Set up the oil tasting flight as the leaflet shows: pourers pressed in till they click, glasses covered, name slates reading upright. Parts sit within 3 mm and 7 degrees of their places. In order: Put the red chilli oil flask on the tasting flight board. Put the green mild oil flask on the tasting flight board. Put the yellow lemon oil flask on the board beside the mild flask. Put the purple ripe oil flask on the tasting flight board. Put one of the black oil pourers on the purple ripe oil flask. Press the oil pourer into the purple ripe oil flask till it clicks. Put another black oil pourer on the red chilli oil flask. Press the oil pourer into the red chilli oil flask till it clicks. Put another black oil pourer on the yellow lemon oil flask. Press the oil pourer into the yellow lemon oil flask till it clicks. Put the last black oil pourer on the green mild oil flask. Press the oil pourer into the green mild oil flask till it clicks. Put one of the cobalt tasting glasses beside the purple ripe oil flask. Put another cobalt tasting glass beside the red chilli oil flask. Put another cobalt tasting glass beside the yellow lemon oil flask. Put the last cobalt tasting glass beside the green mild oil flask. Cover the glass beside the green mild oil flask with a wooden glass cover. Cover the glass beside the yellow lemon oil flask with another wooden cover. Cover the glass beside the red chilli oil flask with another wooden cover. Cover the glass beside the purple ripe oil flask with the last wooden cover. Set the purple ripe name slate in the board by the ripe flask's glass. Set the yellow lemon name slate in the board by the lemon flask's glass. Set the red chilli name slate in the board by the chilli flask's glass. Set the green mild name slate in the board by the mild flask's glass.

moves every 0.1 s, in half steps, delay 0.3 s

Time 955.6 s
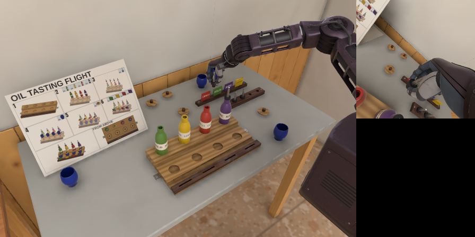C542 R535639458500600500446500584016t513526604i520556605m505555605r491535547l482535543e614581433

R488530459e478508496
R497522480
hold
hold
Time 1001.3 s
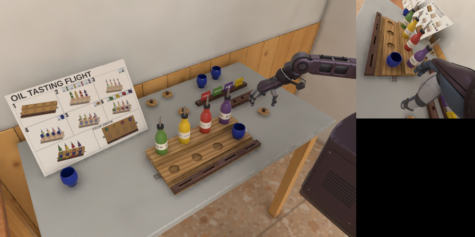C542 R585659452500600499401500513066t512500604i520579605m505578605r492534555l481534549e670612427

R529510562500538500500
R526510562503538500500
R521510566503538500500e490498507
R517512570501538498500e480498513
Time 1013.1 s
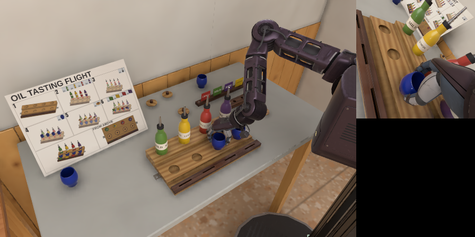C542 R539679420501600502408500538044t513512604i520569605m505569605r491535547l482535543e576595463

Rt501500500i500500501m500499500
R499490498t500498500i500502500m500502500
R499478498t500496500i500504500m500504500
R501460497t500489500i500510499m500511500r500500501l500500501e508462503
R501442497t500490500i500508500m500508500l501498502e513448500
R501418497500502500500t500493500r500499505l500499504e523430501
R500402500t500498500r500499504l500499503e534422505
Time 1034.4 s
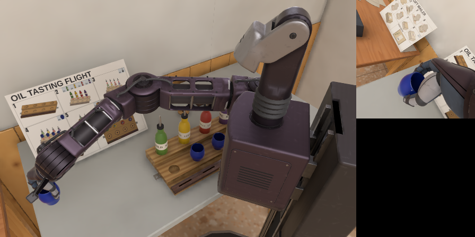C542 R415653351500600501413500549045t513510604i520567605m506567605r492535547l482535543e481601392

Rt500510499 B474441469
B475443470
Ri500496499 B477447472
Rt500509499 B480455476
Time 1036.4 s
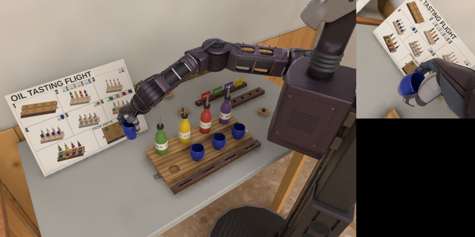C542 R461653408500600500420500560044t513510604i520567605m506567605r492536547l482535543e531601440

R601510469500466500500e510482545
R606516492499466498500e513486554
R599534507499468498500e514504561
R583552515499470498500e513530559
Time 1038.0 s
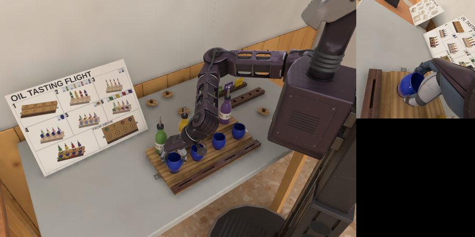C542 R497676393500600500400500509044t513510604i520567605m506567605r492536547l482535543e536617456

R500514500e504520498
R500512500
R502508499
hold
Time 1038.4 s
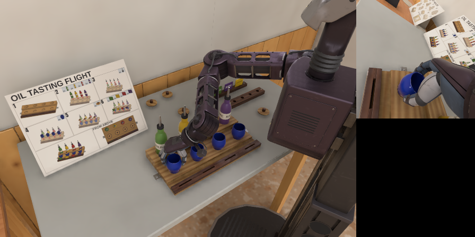C542 R497678393500600501400499509044t513510604i520567605m506567605r492536547l482535543e536620456

Ri499495500
hold
Rt500511499m500494499
Rt500506500i499497500m500497500
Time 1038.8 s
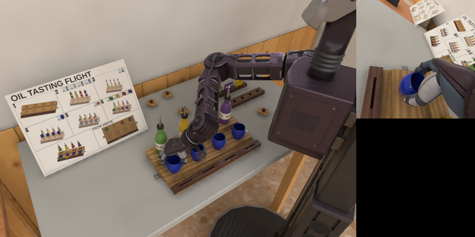C542 R497679393499600501400499509044t513510604i520567605m506567605r492536547l482535543e537622456

Rt501500500i500500499m500499500
R500498500t500498500i500502500m500502500
R500488500t500496500i500504500m500504500e495484496
R501468497t500490500i500511501m500512500r500500501l500500501e493464499
R501448497t499491500i500510500m500510500r500497503l500500503e491442500
R502424499500502500500t499495500r500499504l500499503e492424497
R502404499500504500500r500497504l501498505
R501388502500504500500r500500505e504394503
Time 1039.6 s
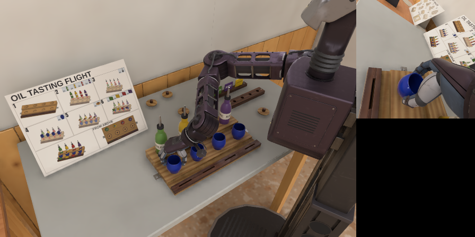C542 R497676393499600501400499509055t513505604i520572605m506572606r492536547l482535543e536618456

R502384508502504499500l500500502e512384501
R505384518502506499500r500501503l500500501e526372507
R509390534500506500500r500500502l500500501e544370515
R509404556500506500500e562374528
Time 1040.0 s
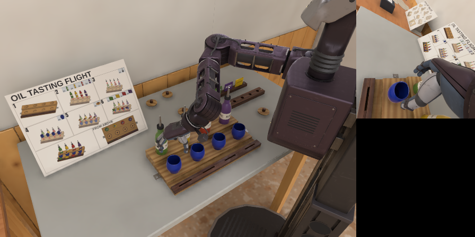C542 R497658393499600500401499511067t512500604i520579605m506579605r492533552l482533548e535601456

R511426580500506500500e575396544
R508450602499508498500e575436562
R505474613499508498500
R498494616500508500500
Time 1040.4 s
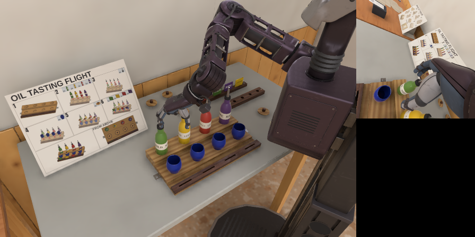C542 R498636400499600501401499515066t512500604i520579605m506579605r492534555l482533549e543575459

R492508617502508499500
R485518614502508499500
R480524612500508500500
R474528609500508500500
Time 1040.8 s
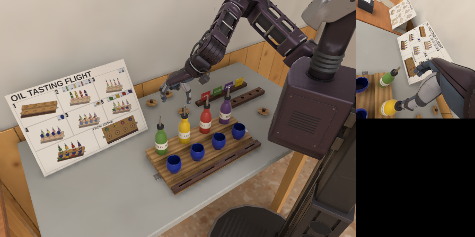C542 R499630422499600500402499520066t512500604i520579605m506579605r492534555l482533550e558569474

R468532607500508500500
R462536604502508499500
R457540599503508501500
R453542595501506502500
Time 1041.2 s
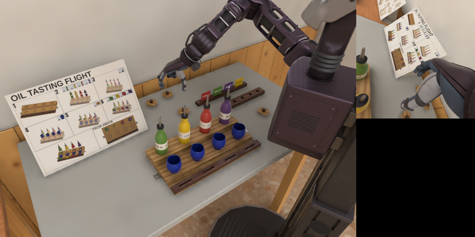C542 R496634446500600500403500525066t512500604i520579605m506579605r492534555l482533550e567576486

R448546590501506502500
R444552588500508500500e478540498
R443558580501508502500
R444568570501506502500
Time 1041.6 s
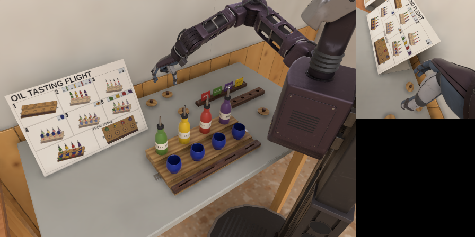C542 R487642467500600500405500530066t512500604i520579605m506579605r492534555l482533550e568585491

R449582558501506502500
R461592543501506502500
R475598522
R488588507501504502500e479552482
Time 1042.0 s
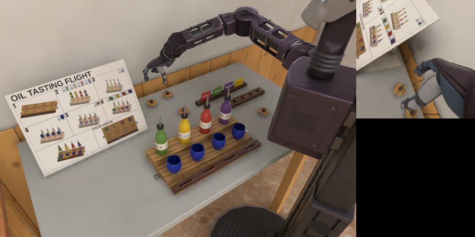C542 R476654484500600499406501535066t512500604i520579605m506579605r492534555l482533550e563595490

R496568497e481538485
R499542494
R500520496
hold
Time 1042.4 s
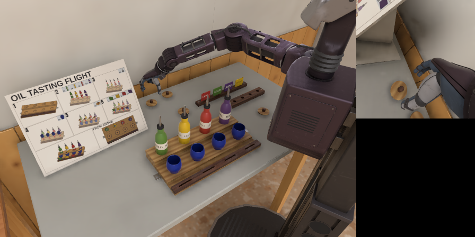C542 R471674491500600499407501538066t512500604i520579605m506579605r492534555l482533550e556608486

hold
hold
hold
R500498496
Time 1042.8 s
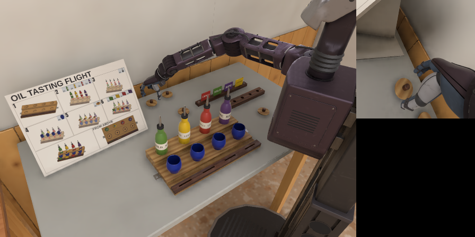C542 R470679491500600500408500538066t512500604i520579605m506579605r492534555l482533550e555611485

hold
R500496496
hold
R501498497
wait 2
Rt500512500i500487500m499488500
hold
Rt500512500i500487500m500488500
Rt500510500i500489500m500488500
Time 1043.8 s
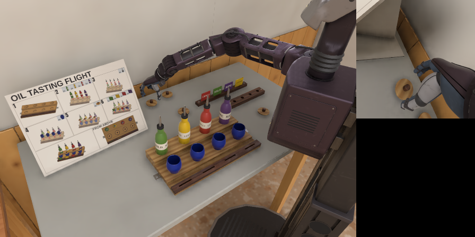C542 R470679491500600500408500538066t512500604i520579605m506579605r492534555l482533550e555611485

Rt500510500i500495500m500495500
R501500497t500504500i500495500m500494500
R501514497t500503500
R501528497t501503499m500496499
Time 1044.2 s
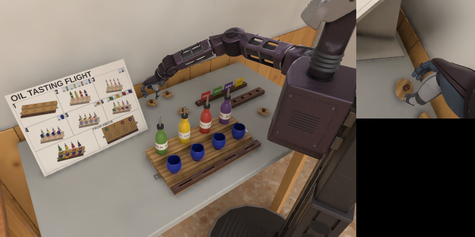C542 R470679491500600500408500538038t512513605i520563605m505564606r492534555l482533550e555611485

R501532497t501516496i499492498m500491497r500500498l500500499
R502526499t500505499i499498500m500497499r499500500l500499500
Rt500498501i500501501m500502501r500500501
R501504497r500500501
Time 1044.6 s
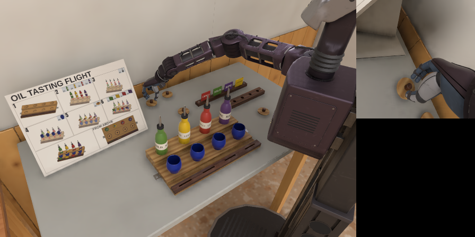C542 R470682491500600500408500538027t513519604i520559605m505558605r492534555l482533550e555613484

Rt500495501
hold
Ri500501500
Ri500502500
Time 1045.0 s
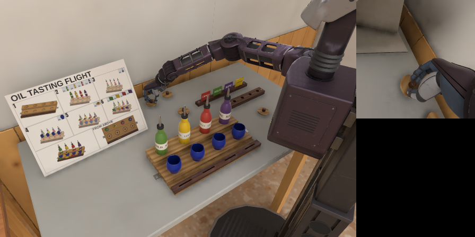C542 R470686491500600500408500538022t513523604i520557606m505557605r492534556l482532550e555615484

Rt500505500i500494500m500495500
Ri500495500
Ri500494500m500495500
Rt500504500i500494499m500495499
R501500497502500499500m500496500
Rt500503500
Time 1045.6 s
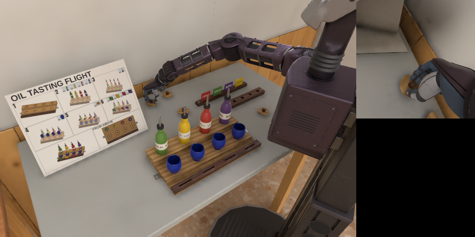C542 R470686491500600500408500538018t513524604i520555606m505554605r492534556l482532550e554615484

Rt500502499m500499499
Rt501508497i499495498m500497498r500500498l501501499
Rt501514495i498492497m500494497l501500498
Rt501514495r500500497
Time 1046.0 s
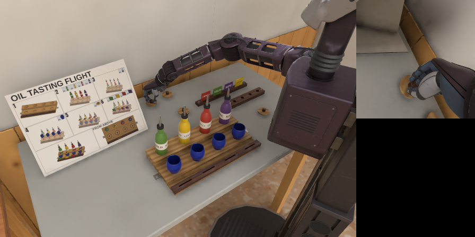C542 R470686491500600500408500538010t513527605i520550605m505550606r492534556l482532550e554615484

R501498497m499494498l501500498
R501490497r500500498l501500498
R501484497r500500498
R501486497i499492498m500494497r500500498l500500498
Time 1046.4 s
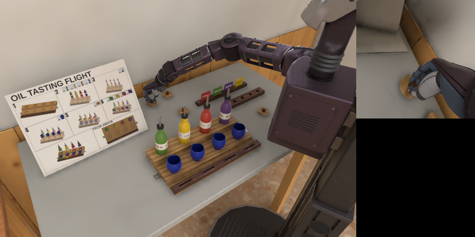C542 R470686491500600500408500538007t513529604i520549605m505549605r492534553l482533548e554615484

hold
Rr500500498l500500498
hold
hold
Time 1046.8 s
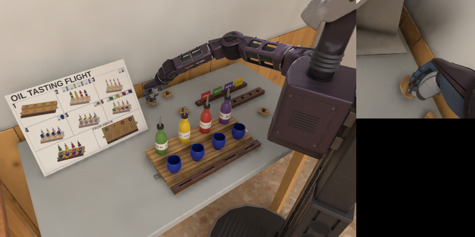C542 R470684491500600500408500538007t513529603i520549605m504549605r492534551l483533546e555614484

R503474496r500501498l500501499
R505448493500498500500
R514422484e517444520
R522408473500496500500e526434523
R531402461500494500500e533430524
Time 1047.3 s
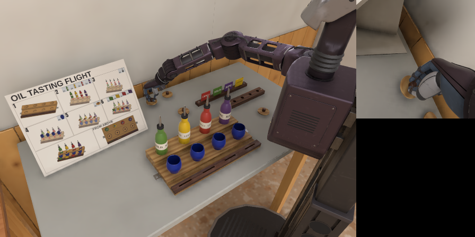C542 R470682491500600500408500538007t513529603i520548605m505549605r492534549l482533544e555613485

R538404448r499501499l500501500e535432520
R544412438499494498500e535436515
R546416433499494498500
R548422427499492498500
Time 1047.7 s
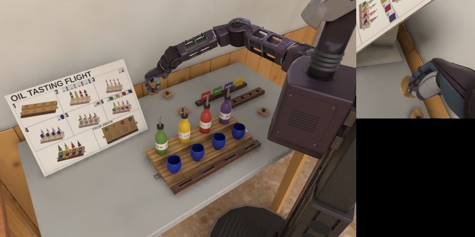C542 R474665486499600501407499536007t513529603i520548605m505549605r492534548l482534543e560601489

R548428423499492498500
R546434415499492498500
R544438411499494498500e509448486
R541444406499492498500
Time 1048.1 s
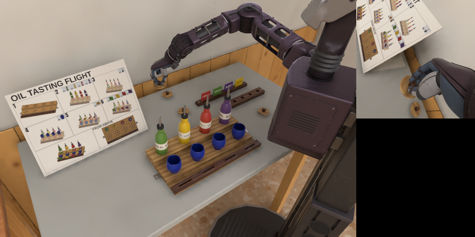C542 R483648474499600500405499532007t513529603i520548605m505549605r491535547l482535543e567589492

R538450401500492500500
R534458396500492500500
R530464394499492498500
R524474390501492497500e465462451
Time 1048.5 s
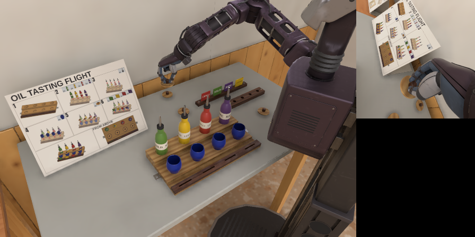C542 R492636457499600500404499527007t513529603i520548605m505549605r491535547l482535543e569579490

R519484386501492497500e456466442
R513498387499492498500e450476436
R508510387500492500500
R503526390500494500500
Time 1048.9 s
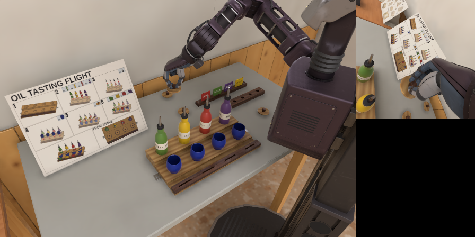C542 R498628436500600500402500522007t513529603i520548605m505549605r491535547l482535543e564572482

R497542395500494500500
R495562408498494501500
R493576422498492501500e441554443
R494590437t501512496i498492497m500495498r500501500e440592464
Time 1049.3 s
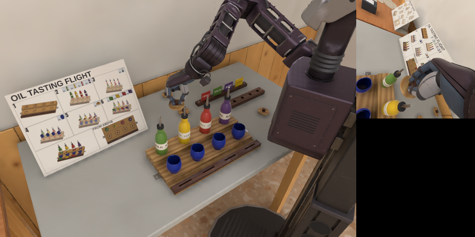C542 R500630413500600501401500517007t513529603i520548605m505549605r491535547l482535543e553569468

R494598454500494500500e447624480
R495600469e462626493
R499594480498496501500e478622496
R502574490498496501500e491600505
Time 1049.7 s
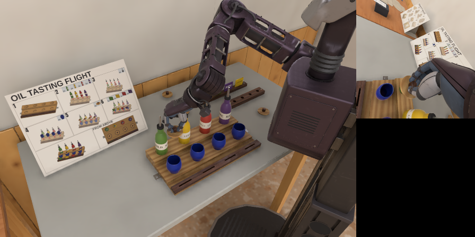C542 R498645397500600500401500513007t513529603i520548605m505549605r491535547l482535543e540580456

R503554496
R502530499t501510497i499493497m500496498l500500499e501540502
R501512497501500502500t500507498i499494497m500497499e501524502
Rt500508498e500510500
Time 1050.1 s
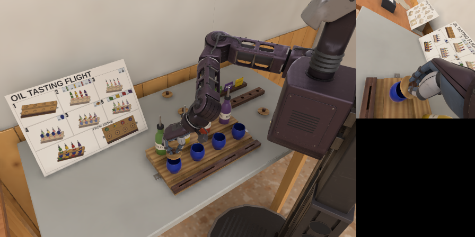C542 R497663392501600500400501510007t512529604i519548605m505549605r491536547l482535543e535604455

R500498500i499495498
hold
hold
hold
